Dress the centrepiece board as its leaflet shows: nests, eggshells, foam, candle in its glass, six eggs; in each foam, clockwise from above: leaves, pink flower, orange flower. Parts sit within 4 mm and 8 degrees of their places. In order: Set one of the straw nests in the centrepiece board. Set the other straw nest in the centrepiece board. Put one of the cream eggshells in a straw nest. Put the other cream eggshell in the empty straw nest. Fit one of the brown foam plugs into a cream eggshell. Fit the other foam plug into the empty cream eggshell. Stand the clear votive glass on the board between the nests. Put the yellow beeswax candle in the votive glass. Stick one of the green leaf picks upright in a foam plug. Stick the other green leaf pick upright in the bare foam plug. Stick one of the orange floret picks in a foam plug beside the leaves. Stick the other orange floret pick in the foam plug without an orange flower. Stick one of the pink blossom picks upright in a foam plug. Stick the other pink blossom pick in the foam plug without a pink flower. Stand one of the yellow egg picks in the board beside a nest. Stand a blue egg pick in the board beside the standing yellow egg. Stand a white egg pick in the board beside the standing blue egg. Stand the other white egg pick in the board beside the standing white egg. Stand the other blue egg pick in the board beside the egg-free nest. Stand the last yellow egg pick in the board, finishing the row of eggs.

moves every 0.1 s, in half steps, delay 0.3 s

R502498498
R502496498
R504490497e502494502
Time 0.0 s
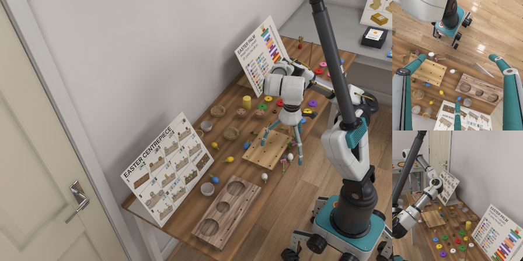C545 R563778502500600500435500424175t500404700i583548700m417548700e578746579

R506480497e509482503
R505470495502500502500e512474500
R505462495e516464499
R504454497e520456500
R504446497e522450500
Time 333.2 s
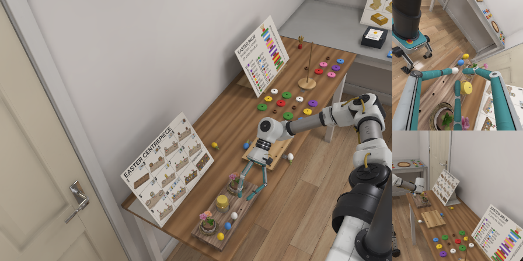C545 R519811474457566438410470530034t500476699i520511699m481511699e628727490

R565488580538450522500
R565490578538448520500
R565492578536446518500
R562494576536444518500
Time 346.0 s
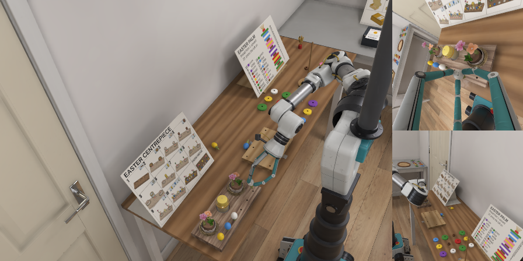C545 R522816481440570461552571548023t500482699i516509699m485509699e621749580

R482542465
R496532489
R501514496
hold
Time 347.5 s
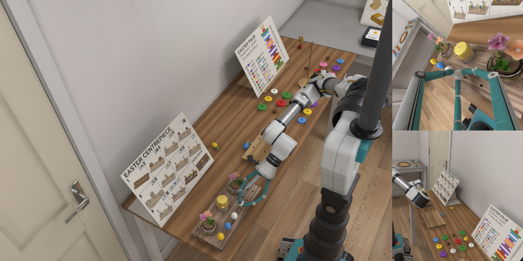C545 R515826472437567460544573553023t500482699i516509699m485509699e611762572

R500512498
R502512498
R502510498i492497498m507496498e503496504
R502508498
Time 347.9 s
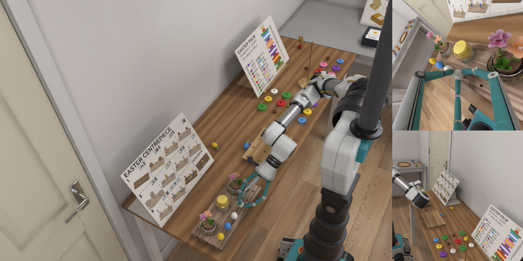C545 R515828471437567460544573553023t500482699i516509699m485509699e611763572

R500506498
hold
hold
hold
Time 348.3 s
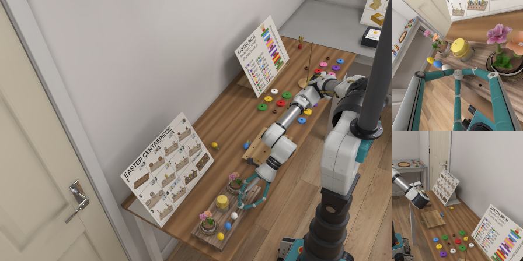C545 R515829471437567460544573553023t500482699i516510699m485509700e611763572

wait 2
Rt500502500i496498499m504498499
Rt500499500i500500501m500500501
Ri501500500m499500500
Rt500498500i501501500m499501500
Rt500498500i502501499m498501499
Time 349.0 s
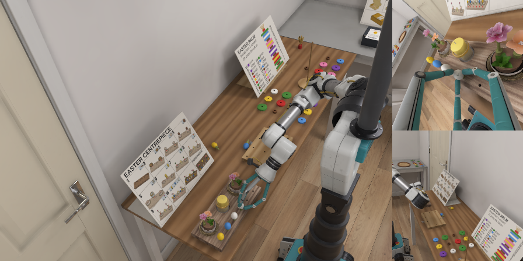C545 R515830471437567460544573553025t500482699i517510700m484509700e611763572

Rt500497500i502502500m498502500
Rt500492500i507504500m492505500
Rt500492500i506503500
hold
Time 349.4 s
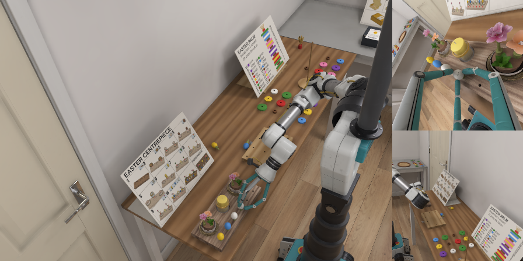C545 R515830471437567460544573553030t500479699i519511699m482510700e611763572

hold
R510494500
R525486506
R539476511
